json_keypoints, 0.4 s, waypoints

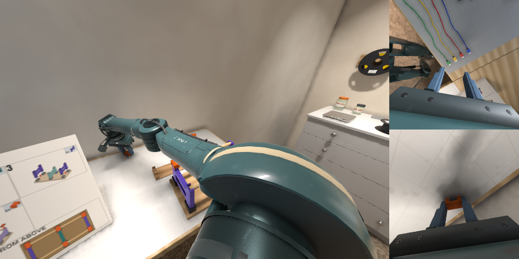R 664 -374 17, 9 -23 -97, 92 39 -1, 34. L 319 301 227, 0 0 -100, 97 26 0, 45. Base. Head -60 29. Camera 75 -78 467, 44 -75 -49, -86 -50 0
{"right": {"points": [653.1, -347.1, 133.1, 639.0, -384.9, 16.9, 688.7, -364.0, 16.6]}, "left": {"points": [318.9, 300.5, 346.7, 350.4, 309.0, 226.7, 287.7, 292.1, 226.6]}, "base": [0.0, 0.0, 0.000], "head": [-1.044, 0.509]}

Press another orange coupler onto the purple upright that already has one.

{"right": {"points": [630.4, -343.8, 163.5, 631.3, -372.6, 46.6, 650.0, -365.7, 46.7]}, "base": [-0.1, 0.0, 0.000], "head": [-1.042, 0.509]}
